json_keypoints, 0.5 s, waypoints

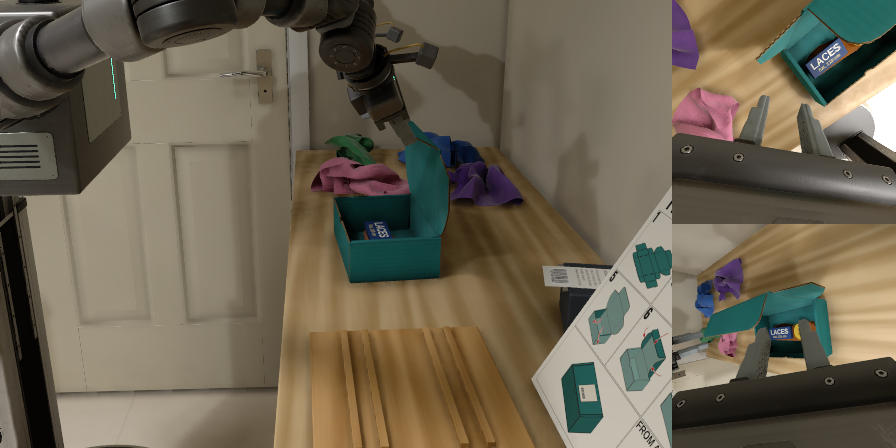R 622 -140 280, 44 54 -72, 14 -83 -54, 34. L 603 225 232, 20 -22 -95, -73 -68 0, 34. Base. Camera 484 -1281 538, 3 94 -34, 100 -3 -1
{"right": {"points": [570.0, -204.9, 366.9, 618.6, -118.0, 294.7, 625.9, -162.6, 265.9]}, "left": {"points": [579.2, 251.4, 346.6, 583.5, 206.5, 232.2, 623.0, 242.9, 232.0]}, "base": [0.0, 0.0, 0.000]}

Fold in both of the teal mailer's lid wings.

{"right": {"points": [621.5, -203.6, 370.7, 634.7, -125.1, 276.9, 668.3, -164.8, 263.8]}, "left": {"points": [667.5, 258.0, 356.1, 643.2, 219.2, 242.0, 696.7, 224.4, 241.5]}, "base": [0.2, 0.0, 0.001]}
